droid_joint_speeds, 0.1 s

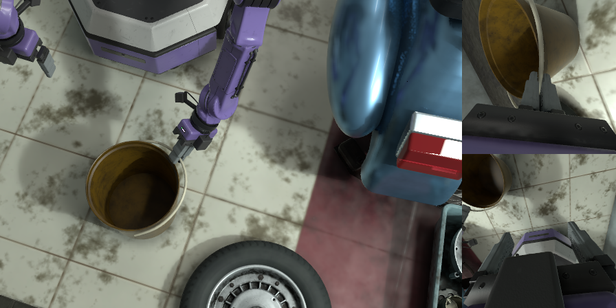R joints 125 18 69 79 89 108 -159, 521 -49 530, 0 0 -100, 0 -100 0, 94. L joints 127 29 -1 110 122 -25 -89, 536 278 239, 56 -36 -75, -51 56 -65, 8. Torso joints 161. Camera 966 535 1693, -31 -8 -95, -31 95 2

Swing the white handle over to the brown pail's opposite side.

[0.00, 0.00, 0.00, 0.00, 0.00, 0.00, 0.00, 0.00, 0.36, -0.54, 0.15, 0.07, -0.31, 0.58, 0.02, 0.95, 0.000]
